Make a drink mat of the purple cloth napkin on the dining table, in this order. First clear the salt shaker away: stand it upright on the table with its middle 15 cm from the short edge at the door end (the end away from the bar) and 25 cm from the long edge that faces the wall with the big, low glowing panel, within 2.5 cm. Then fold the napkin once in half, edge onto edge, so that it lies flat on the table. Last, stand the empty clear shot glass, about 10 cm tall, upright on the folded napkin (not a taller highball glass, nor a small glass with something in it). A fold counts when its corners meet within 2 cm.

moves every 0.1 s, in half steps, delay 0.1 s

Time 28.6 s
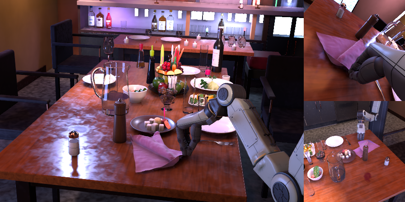C519 R532643551499600503421497561000t518549649i527560650m505557650r484558645e591627466

R484464485495512498500
R490478489497506499500t501501500i500502500m500505500r500504500
R494488494t501500499i500503500
hold
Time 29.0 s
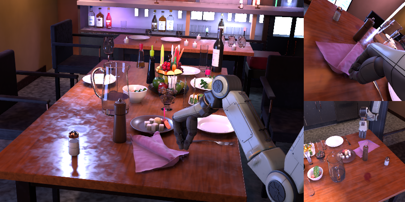C519 R529638549500600501425499566000t519549649i528562650m505560649r484560645e589627468

R500500500t501503499i500499499m500501500
Rt501505499i500497499m500499500
R500500500500502500500
R501502502500498500500t501502499i500499500m500501500r500502500
R504506505500492500500t500492500i500508500m500509500r500510501
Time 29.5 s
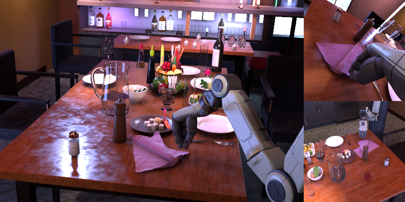C519 R529638549500600500425500566000t519550648i528563650m505562650r484562645e589626468

R505508509500486500500t500484500i501516500m500515500r500512500
R506510511502484499500t500483501i500517501m500514500r500516500
R508512510502482499500t501489500i499510500m500511500r500510500
R508512510502482499500r500506500
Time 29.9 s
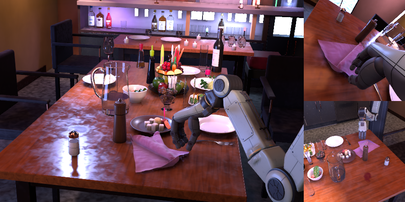C519 R530639550500600501419500559021t519536649i528577650m505575649r484575645e590626469

R508512510502482499500
R508512510502482499500
R506512511502482499500
R506512511502482499500
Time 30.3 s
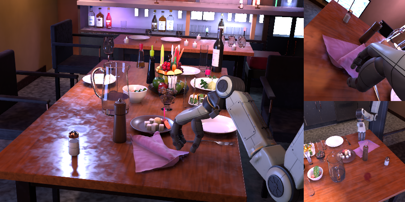C519 R532642553500600502412499547029t520532648i527580650m505581650r484581645e590625472

R508512510500482500500
R505514509500484500500
R505518507502490499500
R503520503502494499500
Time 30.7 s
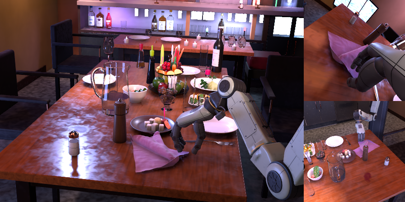C519 R533645555500600503406499534030t520532648i527580650m505581650r484581645e591624475

R500520500
R500520500i500499500r500499500
R498514501t500503500i500496500m500497500r500496500
R496506501t500504500i500495500m500496500r500495500
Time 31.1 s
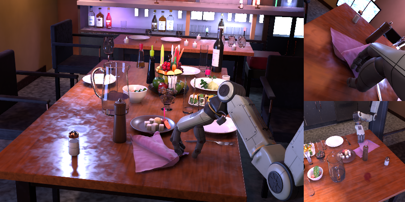C519 R534649555500600504405499532029t520532648i527580650m505581650r484581645e591625474

R494508502i500494500m500496500r500495500
R494508502t500504500i500494500m500496500r500495500
R494508502t500504500i500494500m500496500r500495500
R494508502t500504500i500494499m500496500r500495500
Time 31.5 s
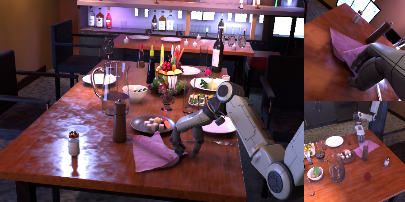C519 R532649556500600504405499532022t520535649i527575650m505576650r484575646e591624474

R494508502t500504500i500493499m500496500r500495500
R494510502t500505500i500494500m500495500r500495500
R492510503t500506499m500495500r500495500
R491510503t500508499i500495500m500495500r500494500
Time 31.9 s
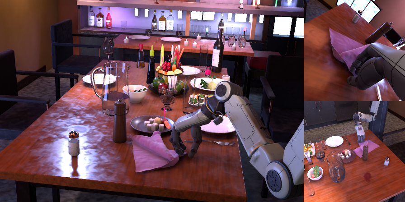C519 R531649556501600504405499532015t520535649i527567650m505571650r484568646e590624475

Rt500508499i500494500m500495500r500494500
Rt500507500i500495500m500495500r500494500
Rt500508499i500495499m500495500
Rt500508499i500497499m500495500
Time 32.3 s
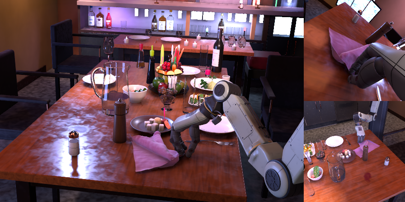C519 R530649557501600504405500532004t519540649i527561650m505564650r484561646e590624476

Rt500509499m500495500
Rt500508499
Rt501509499
Rt501509499
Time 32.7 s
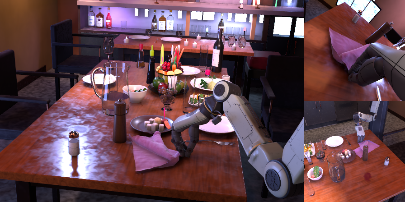C519 R530649556501600504405500532000t519543650i527558650m505558650r484559646e590624476

R498510501t501510497i500497499m500498499
Rt502516494i499493497m500496498
Rt503523492i499489496m501494497
R497504497498502501500
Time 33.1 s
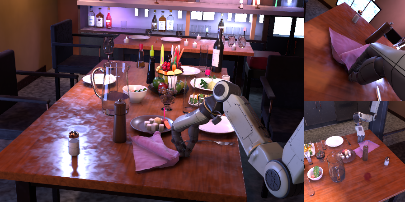C519 R530649557501600504405500532000t518545650i527559650m505557650r484559646e590624476

R497496492498506501500
R495480485498510501500
R494464479498514501500
R496456476498516501500
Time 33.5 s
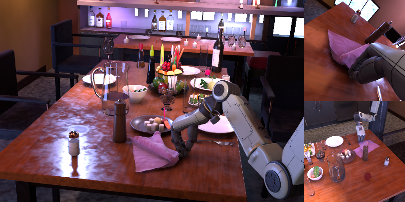C519 R530648555501600502407500536000t518550648i528559650m506557650r484559646e589624474

R496458476496516501500
R496468482496512501500
R497480491498508501500
R498490494t501499500i499502500m499505500r500504500
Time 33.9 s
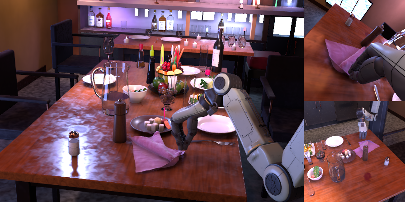C519 R529638550500600501412500547000t518550649i528559650m506557650r484559646e589625472

hold
Rm500503500
Rt502503499i500498499
Rt502504499m500499500
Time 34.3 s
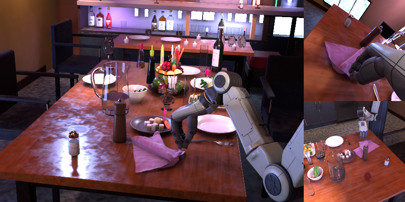C519 R528638549500600500412500548000t518549648i527562650m505562650r484563646e589625472

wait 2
Rt502502499
Ri500498499
hold
R501502502i500499500
R502506506500496500500t501496500i500505500m500506500r500506500
R502508510502492499500t501486501i501514502m500511501r501509499
R502512512502490499500t501481501i501519501m500514500r500514500
